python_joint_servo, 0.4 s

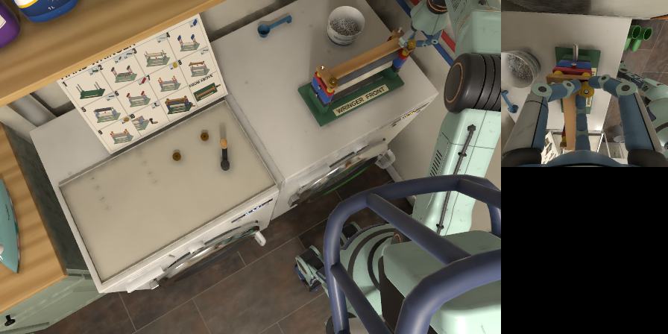R joints 40 34 72 6 68 166, 452 -378 200, 1 0 -100, -88 48 -1, 19, tips 0 -15 144, 17 5 145, -19 3 145. Torso joints 286. Base. Camera 125 349 1125, 25 -15 -96, -51 -86 0
arm.servo_j([0.703, 0.600, 1.257, 0.096, 1.183, 2.903])
arm.gripper.move(0.019)
arm.move_thumb(0.000, -0.015, 0.144)
arm.move_index(0.017, 0.005, 0.145)
arm.move_middle(-0.019, 0.003, 0.145)
torso.move(0.286)
base.move(0.000, 0.000, 0.000)

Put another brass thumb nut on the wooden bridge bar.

arm.servo_j([0.702, 0.603, 1.253, 0.094, 1.193, 2.505])
arm.gripper.move(0.026)
arm.move_thumb(0.000, -0.019, 0.144)
arm.move_index(0.020, 0.008, 0.145)
arm.move_middle(-0.022, 0.006, 0.145)
base.move(0.000, 0.000, 0.001)
